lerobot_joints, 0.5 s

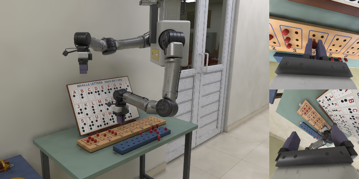R joints 81 -15 -73 56 72 -101 68, 541 177 397, 0 0 -100, 0 -100 0, 94. L joints 4 17 -42 108 16 -100 -10, 326 96 52, 0 0 -100, -82 -57 0, 14. Torso joints 509. Base. Camera 457 1499 581, -15 -96 -22, -99 15 1
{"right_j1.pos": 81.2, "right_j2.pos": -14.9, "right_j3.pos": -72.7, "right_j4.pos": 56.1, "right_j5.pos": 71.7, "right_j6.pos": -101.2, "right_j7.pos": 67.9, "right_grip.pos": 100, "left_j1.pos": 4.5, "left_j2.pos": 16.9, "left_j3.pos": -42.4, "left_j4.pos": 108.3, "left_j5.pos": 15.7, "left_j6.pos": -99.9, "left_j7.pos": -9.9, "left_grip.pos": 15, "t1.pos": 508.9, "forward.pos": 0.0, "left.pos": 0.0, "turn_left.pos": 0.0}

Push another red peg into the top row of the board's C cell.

{"right_j1.pos": 81.2, "right_j2.pos": -14.9, "right_j3.pos": -72.7, "right_j4.pos": 56.1, "right_j5.pos": 71.7, "right_j6.pos": -101.1, "right_j7.pos": 67.9, "right_grip.pos": 100, "left_j1.pos": 4.6, "left_j2.pos": 16.4, "left_j3.pos": -42.7, "left_j4.pos": 105.5, "left_j5.pos": 15.3, "left_j6.pos": -97.4, "left_j7.pos": -10.3, "left_grip.pos": 0, "t1.pos": 508.9, "forward.pos": -0.1, "left.pos": -0.1, "turn_left.pos": 0.0}
